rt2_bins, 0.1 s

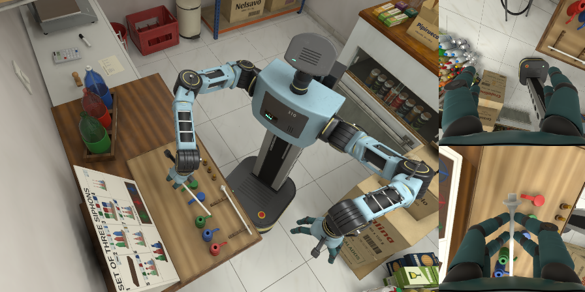R 549 -156 158, -1 -26 -97, -100 5 0, 3, tips 19 -9 131, 19 10 131, -19 9 131, -19 -10 131. L 465 348 289, 0 0 -100, 0 -100 0, 112, tips 19 66 131, 19 -66 131, -19 -66 131, -19 66 131. Base. Camera 867 230 1165, -45 -31 -84, -64 76 7

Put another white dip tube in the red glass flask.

0 131 113 140 116 127 140 255 128 128 128 128 128 128 128 128 128 128 128 128 128 128 128 128 128 128 0 128 128 128 128 128 128 128 128 128 128 128 128 128 128 128
